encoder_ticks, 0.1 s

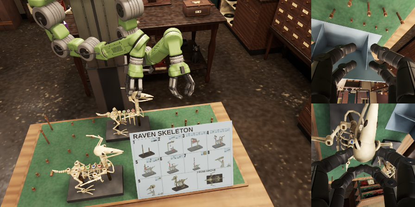R joints -58 11 71 33 87 155 145, 425 164 271, 32 -24 -92, 93 29 25, 31, tips 19 -22 145, 18 26 146, -18 5 145, -18 -4 146. L joints 31 -18 67 88 133 141 24, 483 401 283, 46 12 -88, -26 97 0, 24, tips 18 20 146, 18 -20 147, -18 -20 146, -18 20 147. Torso joints 845. Base. Camera 1261 201 979, -73 6 -69, 13 99 -4
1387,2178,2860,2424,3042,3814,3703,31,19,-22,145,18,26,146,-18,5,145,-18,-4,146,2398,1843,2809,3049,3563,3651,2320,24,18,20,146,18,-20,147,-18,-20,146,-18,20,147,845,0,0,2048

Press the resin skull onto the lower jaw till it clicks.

1388,2178,2861,2423,3041,3815,3702,18,19,-18,144,18,20,145,-18,3,143,-18,-1,143,2398,1842,2808,3050,3563,3651,2321,24,18,20,146,18,-20,147,-18,-20,147,-18,20,147,845,0,0,2048
